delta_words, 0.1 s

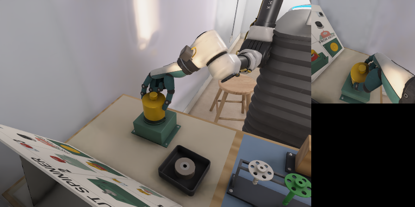R -30 354 468, -32 90 -30, -83 -12 55, 44, tips 20 7 124, 14 88 125, 6 45 63, -11 43 56, -22 42 51. Base. Camera 486, -5 61 79, 100 8 0

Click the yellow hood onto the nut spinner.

R down 4 tipaway 0 close 15t501532495i504468496m500500500r500500500l500500500 B500500500
